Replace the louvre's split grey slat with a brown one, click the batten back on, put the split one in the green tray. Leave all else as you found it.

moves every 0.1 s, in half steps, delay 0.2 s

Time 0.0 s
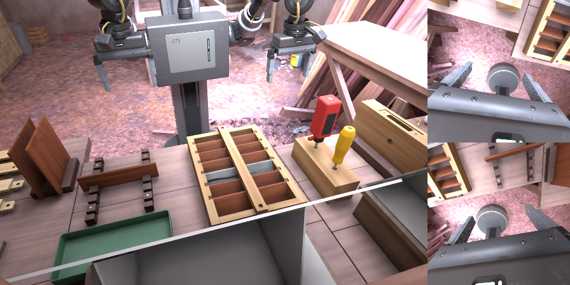C540 R441575402500600500403500474110e417517461 L552585427500600500403500474110e550522491

hold
R500494500e500494500 L500494500
R500480500e500480500 L500480500e500480500
R500462500e501464501 L500462500e500464500
R499448501e507454501 L500448503e494454500
R499442501e507454501 L500444503e492452500
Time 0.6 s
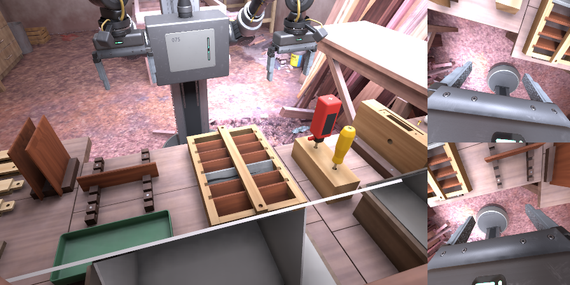C540 R441573402500600500403500474110e417516461 L552583427500600500403500474110e550521491

R500448500e503454500 L500448500e494452500
R501460499e494452497 L500460497e506454500
R500478500e491468497 L499478499e511470500
R500492500
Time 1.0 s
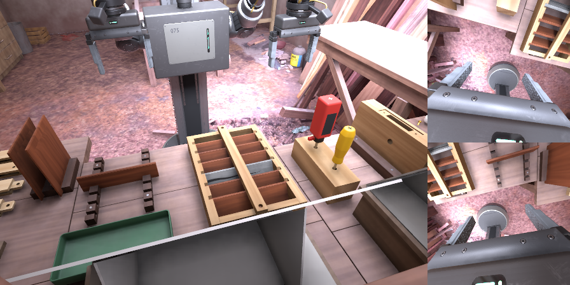C540 R441562402500600499403500474110e418507462 L552572427500600500403500474110e549512491

hold
hold
hold
hold
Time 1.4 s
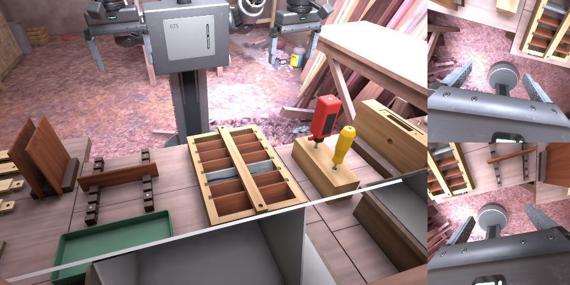C540 R441561402500600500403500474110e417503461 L552571427500600500403500474110e550508491

B503500497
B513500488
B528499473
R497506492 B542498459
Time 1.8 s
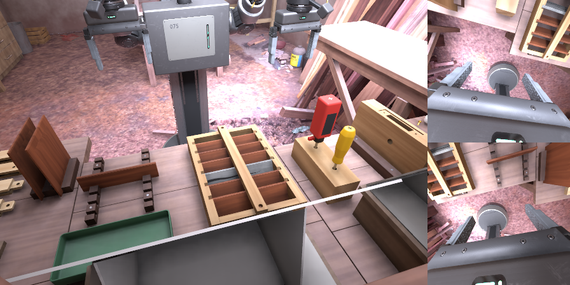C540 R440561402500600499403500475110e417503461 L552570427500600500403500475110e550508490

L496506487 B551498451
B552498452
B547498456
B535499466
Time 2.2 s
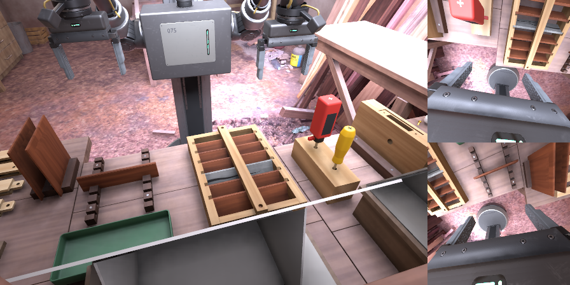C540 R427561389500600499401500485110e410503451 L541571402500600500401500485110e546508466

B519499482
R503494508 L503496508
hold
R504494507 L504496507
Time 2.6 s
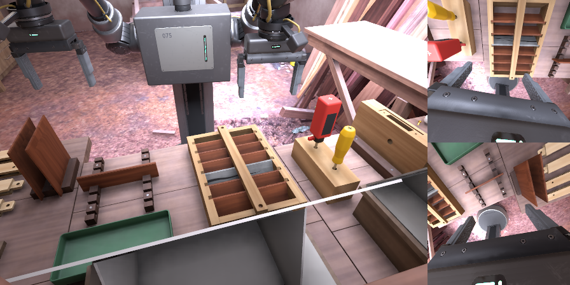C540 R413562377500600500400500495110e402503441 L527571378500600501400500495110e538508443

L501500499
hold
hold
hold
